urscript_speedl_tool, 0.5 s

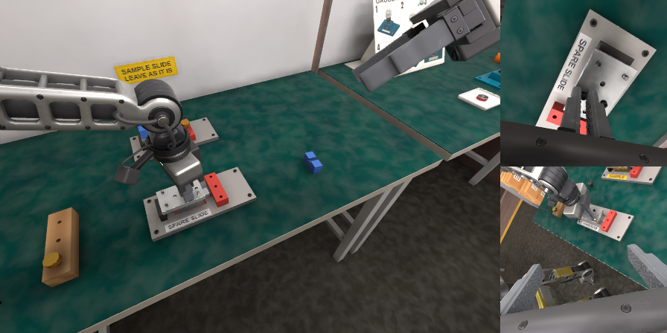R 145 133 282, -74 67 -1, 31 36 88, 110. L -135 398 300, 0 100 0, -65 0 76, 8. Base. Camera 1285, 0 73 69, 100 0 0

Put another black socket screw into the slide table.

speedl(in_tool([0.000, 0.000, 0.000, 0.00, 0.00, 0.00]), a=5) # right
rq_move(0) # right
speedl(in_tool([0.000, 0.000, 0.000, 0.00, 0.00, 0.01]), a=5) # left
rq_move(201) # left
set_base([0.000, 0.000, 0.000])
